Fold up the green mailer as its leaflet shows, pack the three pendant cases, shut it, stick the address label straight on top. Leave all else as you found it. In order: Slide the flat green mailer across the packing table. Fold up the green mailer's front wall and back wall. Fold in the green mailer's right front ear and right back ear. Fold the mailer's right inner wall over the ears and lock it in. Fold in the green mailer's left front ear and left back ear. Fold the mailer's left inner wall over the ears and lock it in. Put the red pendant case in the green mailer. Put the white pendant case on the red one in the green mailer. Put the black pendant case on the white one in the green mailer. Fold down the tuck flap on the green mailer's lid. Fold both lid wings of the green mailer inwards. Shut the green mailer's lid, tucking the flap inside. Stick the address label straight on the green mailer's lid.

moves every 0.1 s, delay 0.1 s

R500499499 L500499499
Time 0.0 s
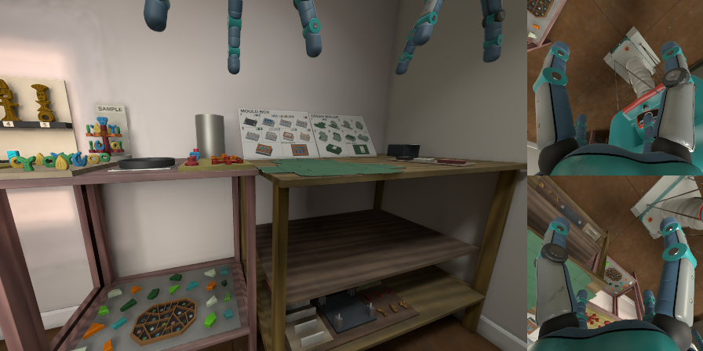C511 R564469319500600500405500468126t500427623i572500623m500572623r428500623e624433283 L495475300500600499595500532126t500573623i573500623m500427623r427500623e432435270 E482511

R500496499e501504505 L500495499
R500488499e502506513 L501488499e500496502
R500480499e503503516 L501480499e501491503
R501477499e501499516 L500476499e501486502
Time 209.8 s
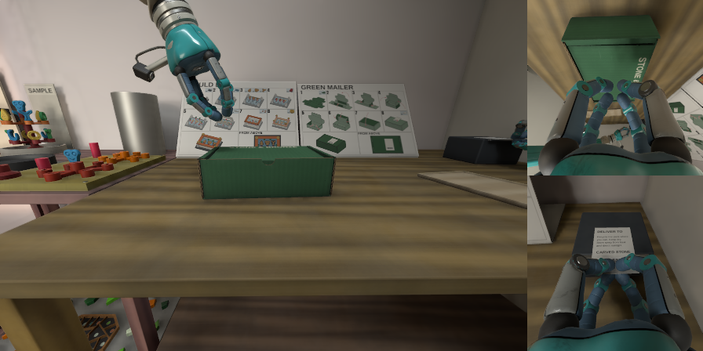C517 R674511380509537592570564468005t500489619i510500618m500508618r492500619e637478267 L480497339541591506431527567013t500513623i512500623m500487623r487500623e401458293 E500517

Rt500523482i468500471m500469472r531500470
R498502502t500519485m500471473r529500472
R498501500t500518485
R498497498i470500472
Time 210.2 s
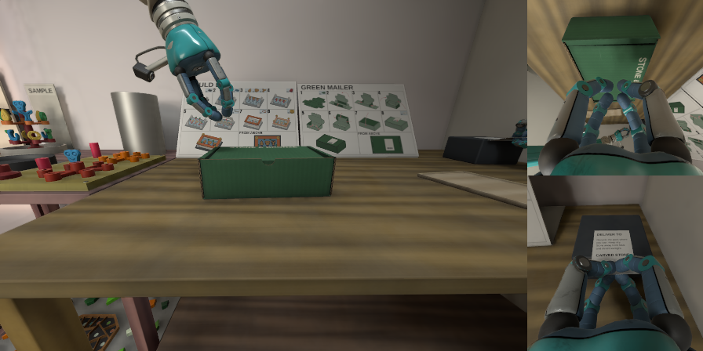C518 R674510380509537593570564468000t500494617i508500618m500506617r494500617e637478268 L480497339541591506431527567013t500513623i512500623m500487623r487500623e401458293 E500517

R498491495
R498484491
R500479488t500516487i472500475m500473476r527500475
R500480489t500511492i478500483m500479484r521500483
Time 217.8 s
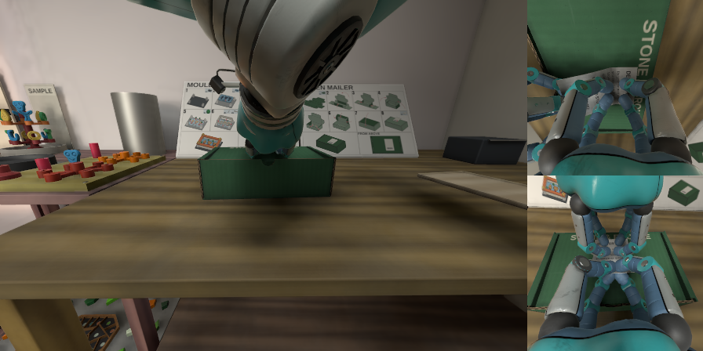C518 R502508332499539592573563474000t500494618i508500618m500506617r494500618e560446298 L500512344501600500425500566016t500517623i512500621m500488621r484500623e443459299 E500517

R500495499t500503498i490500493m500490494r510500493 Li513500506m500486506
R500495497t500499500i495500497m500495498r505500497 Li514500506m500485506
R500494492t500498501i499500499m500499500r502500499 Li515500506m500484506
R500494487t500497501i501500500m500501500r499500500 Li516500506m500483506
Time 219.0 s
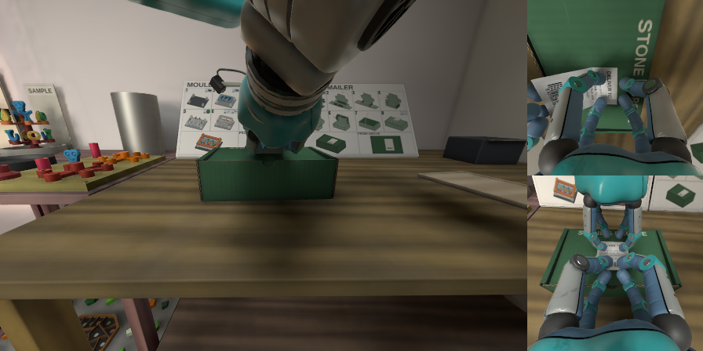C518 R503504322493537593574564480012t500487622i512500621m500512622r485500624e560443296 L500512343501600499425501566029t500517623i525500626m500474626r484500623e443459299 E500517

R508495500500481501500t500492501i508500502m500509501r493500500 Li496500499m500506499
R508495502500480501500t500492501i509500502m500510501r490500501 Li494500499m500508499
R507495501499483501500m500508501r492500501 Li493500498m500509498
R505496500499488500500 Li493500498m500510498
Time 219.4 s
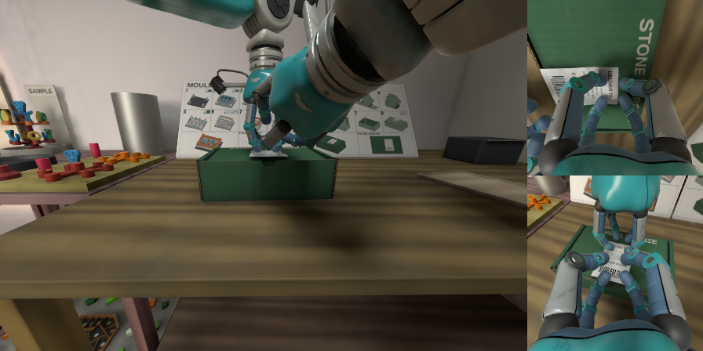C517 R506502322467537587576565501026t500480623i519500623m500519622r481500622e576439295 L501512343501600499425501566027t500517623i521500625m500476625r484500623e443459299 E500517

R502498501500493500500 Li495500498m500510498
Lm500510498
Li499500500m500508498
Li501500500r499500500
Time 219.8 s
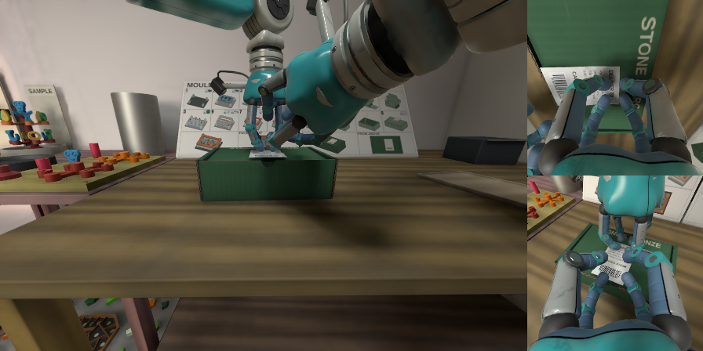C518 R506501322459537583575566507029t500479623i522500623m500521623r479500623e584438294 L501513343501600500425501566018t500516623i516500623m500485623r484500623e443459299 E500517

hold
Lt500502501m500499500r498500501
Li502500501m500497500
Lt500503502m500496501
R499500501 Li503500502r497500502
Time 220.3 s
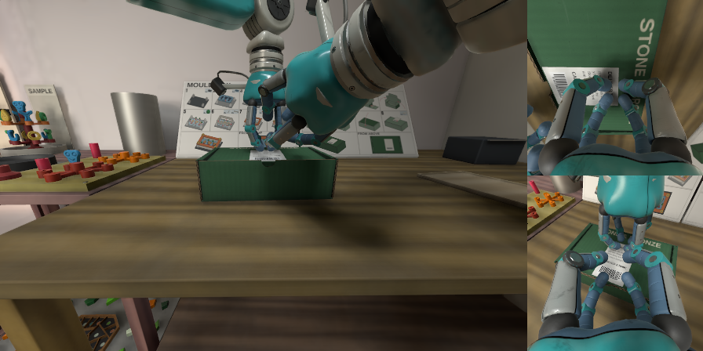C518 R506501322459537584575566507029t500479623i522500623m500521623r479500623e584438294 L500513343500600500425500566015t500515622i515500622m500487622r485500622e443459299 E500517

Lt500504502m500497501
Lm500497501
R500499500 Li504500502m500497501r496500502
R502498500499499500500t500498500i502500500m500502500r498500500 Lt500506502i506500502m500495501r494500502
R510495501498497499500 L499502501t500507502
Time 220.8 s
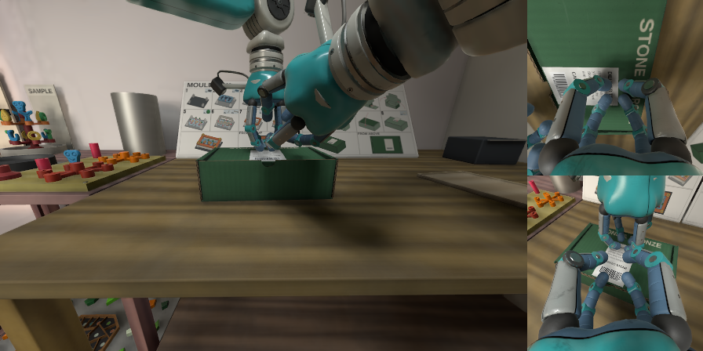C518 R506501322459537584575566507029t500479623i522500623m500521623r479500623e583438294 L500513343500600500425500566017t500515622i515500622m500485622r485500622e443459299 E500517

R519492503498495498500t500495500i505500500m500505500r495500500 L499498500i507500502m500495501r493500502
R529489504496493498500 L499494498t500506502m500496501r494500502
R535487504495491497500t500495500i505500500m500505500r495500500 L500491494t500509501i509500501m500495500r490500501e497493499
R538486503495490497500t500494500i506500500m500507500r494500500 L501490489t500504500i504500500m500497500r495500500e496490499
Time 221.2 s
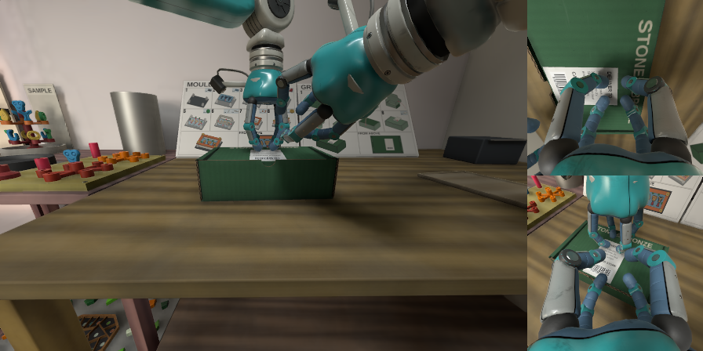C518 R514499323455542579576564510038t500474623i526500623m500525623r475500623e597435287 L500512343500600500425500566027t500521624i521500624m500480623r480500624e443458299 E500517

R536486503495491497500r495500500 L501493487t500500499i501500499r499500499
R527488503496493498500 L500496489r502500499
R517492501497495499500 L500497492
R509496500 Li499500500
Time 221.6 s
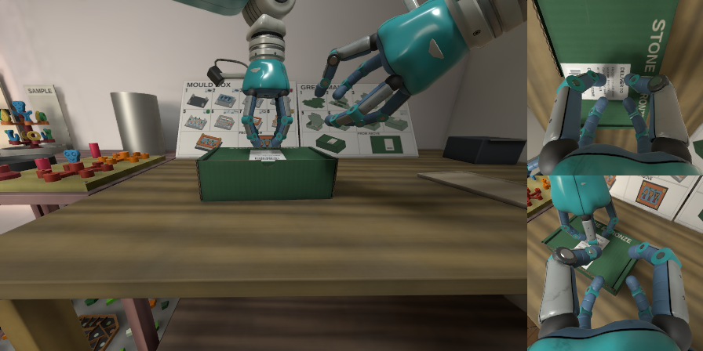C518 R528494325447549570577562516049t500469623i531500623m500531623r469500623e617431272 L501509339500600500425500566033t500524624i524500624m500478623r476500624e441455298 E500517

hold
hold
L500499499500501500500
hold
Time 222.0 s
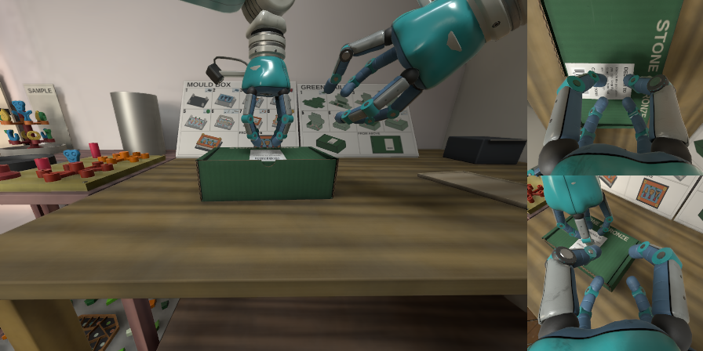C518 R531493325446550568577562516050t500468623i531500623m500532623r469500623e619431269 L501509338500600500425500566033t500523623i523500624m500478623r477500623e440455298 E500517

R500498499
R500498498
hold
hold
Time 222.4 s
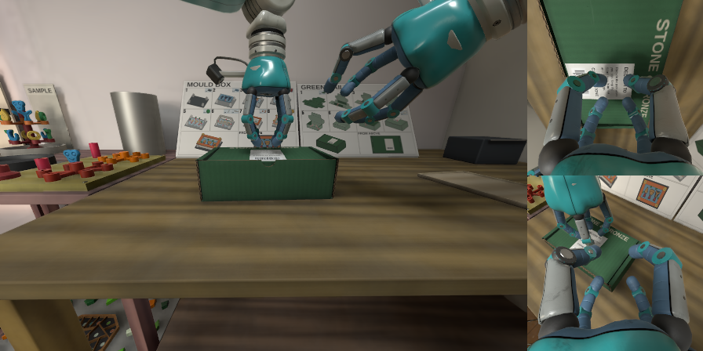C518 R530493325446550568577562516050t500468623i531500623m500532623r469500623e619431268 L501509338500600500426500567033t500523623i523500624m500478623r477500623e440455298 E500517

hold
L499501498
L499503496
L499505496500499500500
L499507496
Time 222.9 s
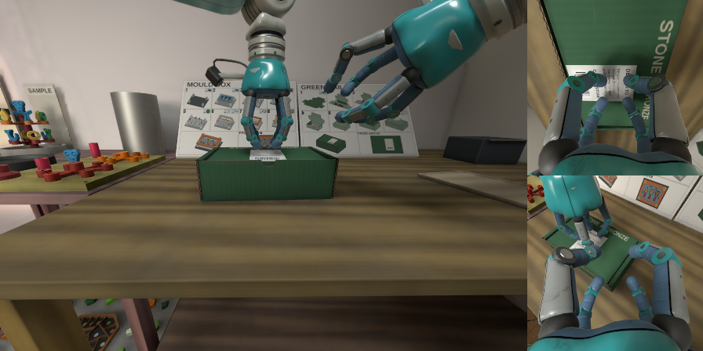C518 R531493325446550568577562516050t500468623i531500623m500532623r469500623e619431268 L500510337500600500425500567033t500523623i523500624m500478623r477500623e439455298 E500517

L499506499
L499504503
L500502503
L500503503
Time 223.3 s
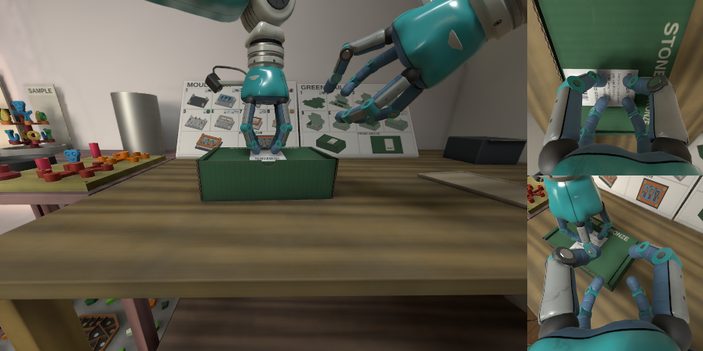C518 R531493325446550568577562516050t500468623i531500623m500532623r469500623e619431269 L500513338500600500425500566031t500522623i523500624m500478623r478500623e439457299 E500517

hold
L500502501r498500501
L500498500t500502501
L500493497i500500499
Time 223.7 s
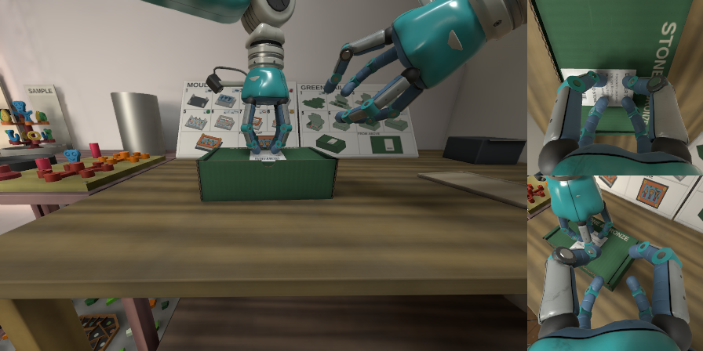C518 R531493325446550568577562516050t500468623i531500623m500532623r469500623e619431269 L500513338500600500425500566031t500521623i523500623m500478623r479500623e439457299 E500517

L500491487t500502501r498500501
L500493477t500501500
L501500477t500500499r500500499e490494499
L501506484i500500501r501500500e495498500
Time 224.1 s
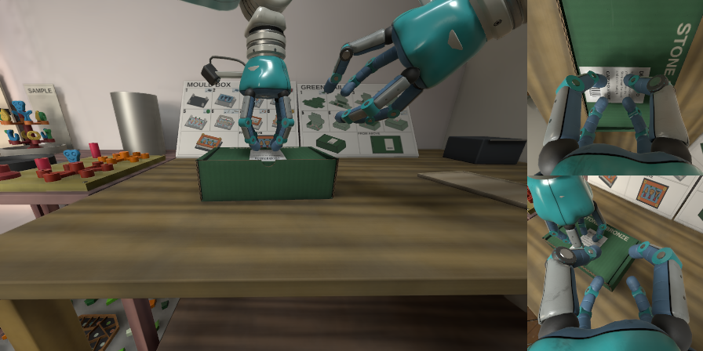C518 R530493325446550568577562516050t500468623i531500623m500532623r469500623e619431268 L500510333500600500425500566033t500523624i523500623m500478623r477500624e437455299 E500517

L501507492t500499500e497501500
L500506497
hold
hold
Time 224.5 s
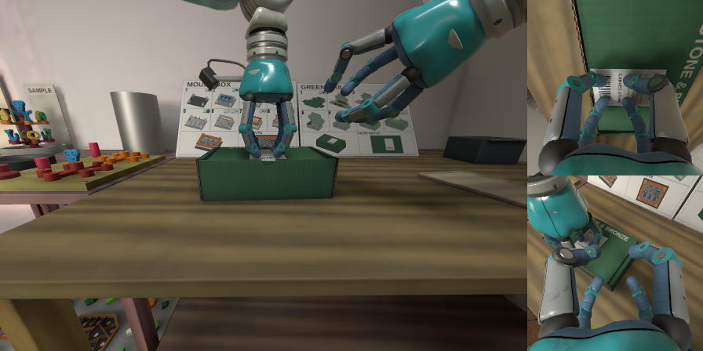C518 R530493325446550568577562516050t500468623i531500623m500532623r469500623e619431268 L501513329501600500425500566032t500523623i523500623m500478623r478500623e435454299 E500517

L499497499
L499490499r499500500
L500484499
L500483499
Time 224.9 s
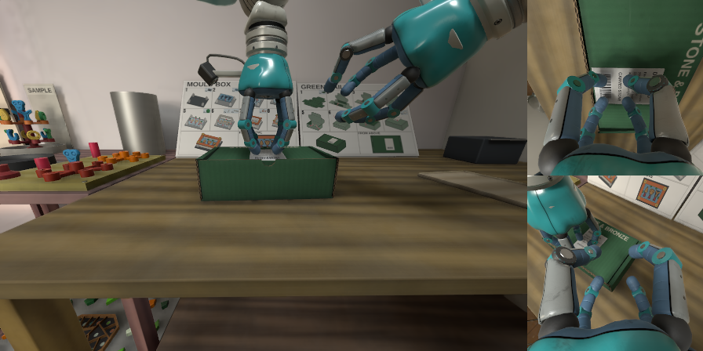C518 R531493325446550568577562516050t500468623i531500623m500532623r469500623e619431268 L501510329500600500425500566032t500522623i523500624m500478623r477500623e435453298 E500517

L500489499
hold
hold
L493494500500500497500t500502500i502500500m500498500r499500500
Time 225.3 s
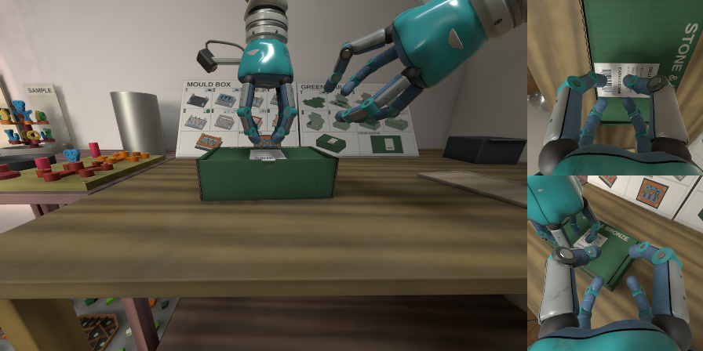C518 R531493325446550568577562516050t500468623i531500623m500532623r469500623e619431268 L500507329500600500425500566032t500522623i523500624m500478623r477500623e435452298 E500517

L484489500501500493500t500504500i504500500m500496500r497500500
L475484500501500489500t500505500i505500500m500495500r495500500
L470480501501500486500t500503500r497500500
L468479501500500486500t500506500i506500500m500494500r494500500e450500491
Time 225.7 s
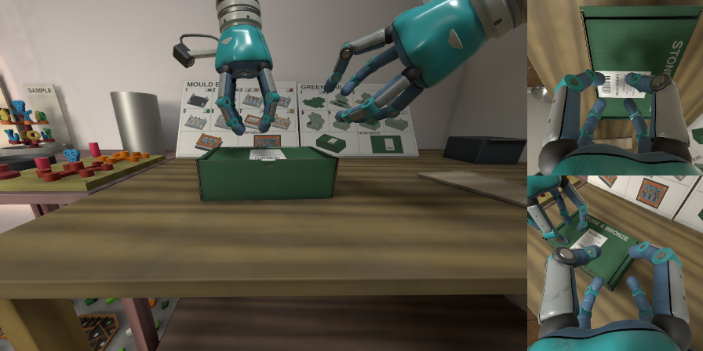C518 R531493325446550568577562516050t500468623i531500623m500532623r469500623e619431268 L495503329510600501425507566038t500526623i526500624m500475623r474500623e424451297 E500517

L468479501500501486500t500503500i504500500m500496500r496500500e453500488
L468479501500501486500t500508500i509500500m500491500r491500500
L469480501500500486500
L475484501500500489500t500505500
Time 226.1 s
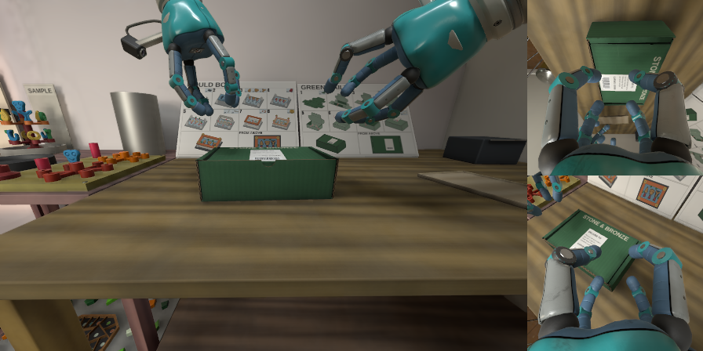C518 R531493325446550568577562516050t500468623i531500623m500532623r469500623e619431268 L479493330534594502429524567053t500533623i533500624m500467623r467500623e403452292 E500517

L484489500501500493500
L493494499
L498497499500500499500
hold
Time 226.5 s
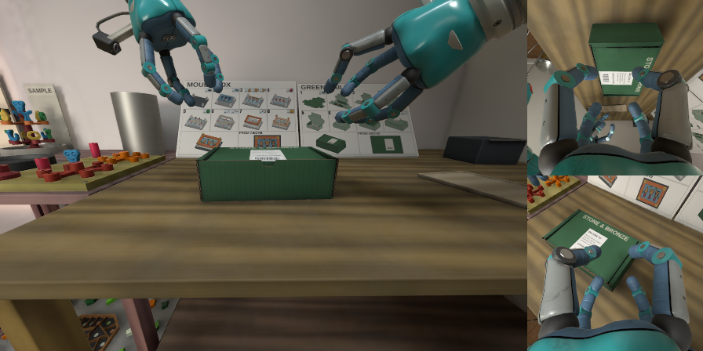C518 R531493325446550568577562516050t500468623i531500623m500532623r469500623e619431268 L473489330542591503432530567060t500536623i537500624m500463623r463500623e393454287 E500517

hold
hold
hold
hold
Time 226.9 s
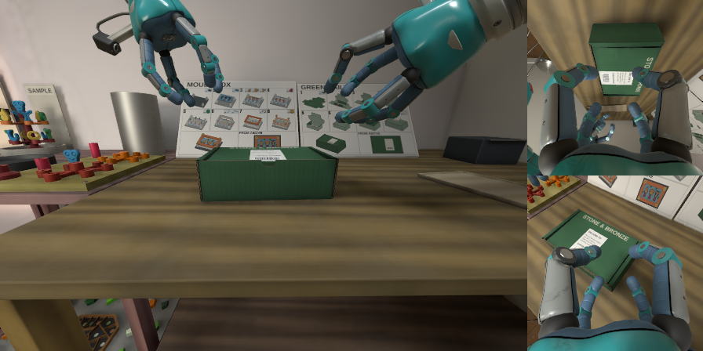C518 R531493325446550568577562516050t500468623i531500623m500532623r469500623e619431268 L473489330542591502432530567060t500536623i537500624m500463623r463500623e393454287 E500517

hold
hold
hold
hold
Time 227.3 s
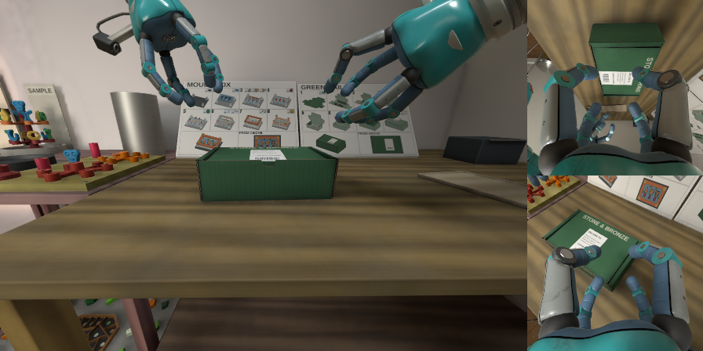C518 R530493325446550568577562516050t500468623i531500623m500532623r469500623e619431268 L473490330542591502432530567060t500536623i537500624m500463623r463500623e393454287 E500517

done
